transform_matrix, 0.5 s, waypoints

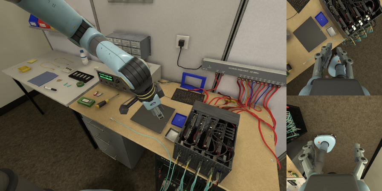R 516 -241 1099, 0 0 -100, 0 -100 0, 104. L 273 459 1012, 18 32 -93, 76 -64 -7, 16. Camera 423 132 1419, -42 63 -65, 86 51 -6
right matrix: 1.000 0.000 0.000 0.516 0.000 -1.000 -0.001 -0.241 0.000 0.001 -1.000 1.099; gripper: 0.104
left matrix: 0.620 0.763 0.181 0.273 0.698 -0.642 0.317 0.459 0.358 -0.070 -0.931 1.012; gripper: 0.016

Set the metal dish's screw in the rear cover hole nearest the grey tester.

right matrix: 1.000 0.000 0.000 0.515 0.000 -1.000 0.000 -0.241 0.000 0.000 -1.000 1.099
left matrix: 0.175 0.984 0.027 0.260 0.983 -0.176 0.046 0.453 0.050 0.019 -0.999 0.990
